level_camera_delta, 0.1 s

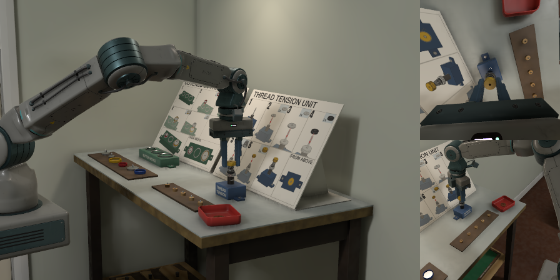R 59 372 1620, 1 100 1, -97 1 -25, 26. Camera 469, 0 19 98, 100 0 0

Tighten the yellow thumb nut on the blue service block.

R499501500500555501492
